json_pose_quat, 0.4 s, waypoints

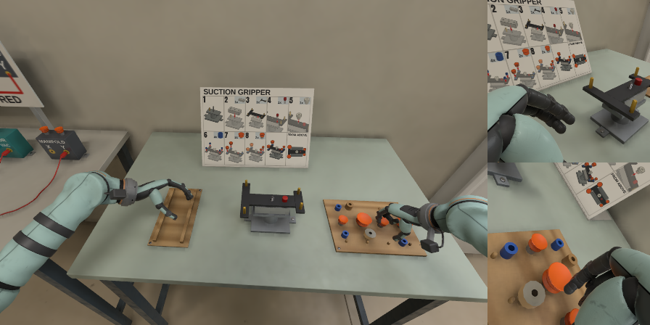R 445 -366 78, 0 0 -100, 91 43 0, 27, tips 13 12 104, 13 67 105, 6 36 62. L 439 187 151, -26 -72 -65, -94 34 0, 55, tips 12 -6 105, 18 -73 106, 3 -73 106. Base. Camera 97 4 627, 73 4 -68, 6 -100 0
{"right": {"position": [0.445, -0.366, 0.078], "rotation": [0.000, 0.536, 0.844, -0.002], "gripper": 0.027, "thumb": [0.013, 0.012, 0.104], "index": [0.013, 0.067, 0.105], "middle": [0.006, 0.036, 0.062]}, "left": {"position": [0.439, 0.187, 0.151], "rotation": [0.343, 0.523, -0.742, 0.242], "gripper": 0.055, "thumb": [0.012, -0.006, 0.105], "index": [0.018, -0.073, 0.106], "middle": [0.003, -0.073, 0.106]}, "base": [0.000, 0.000, 0.000]}

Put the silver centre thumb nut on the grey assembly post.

{"right": {"position": [0.450, -0.355, 0.082], "rotation": [0.000, 0.407, 0.913, -0.003], "index": [0.012, 0.067, 0.105], "middle": [0.005, 0.036, 0.062]}, "left": {"thumb": [0.012, -0.005, 0.105]}}
